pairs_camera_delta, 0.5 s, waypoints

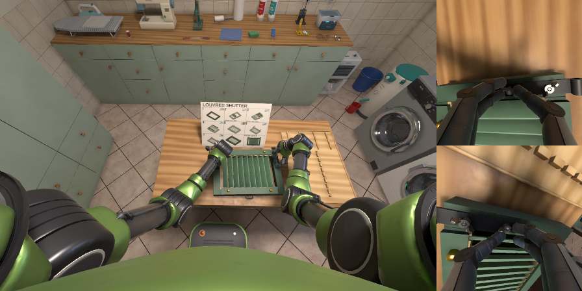R 355 101 1013, -10 71 70, 41 67 -62, 11, tips 0 -15 145, 12 14 146, -12 13 146. L -14 101 1014, -23 60 76, 21 -74 64, 12, tips 0 15 145, 12 -13 147, -12 -14 147. Base. Camera 998, 0 -49 -87

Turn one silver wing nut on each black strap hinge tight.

R: position x=+4 y=-5 z=-16 rotation rx=+0.3 ry=-23.0 rz=-40.6 grip=-1 thumb thumb_x=+0 thumb_y=+1 thumb_z=+1 index index_x=+0 index_y=+0 index_z=+0 middle middle_x=+0 middle_y=+0 middle_z=+0 | L: position x=+0 y=-4 z=-17 rotation rx=-0.1 ry=-22.9 rz=-40.7 grip=-1 thumb thumb_x=+0 thumb_y=-1 thumb_z=+0 index index_x=+0 index_y=+0 index_z=+0 middle middle_x=+0 middle_y=+1 middle_z=+0 | base forward=+0 left=-1 turn_left=+0.0
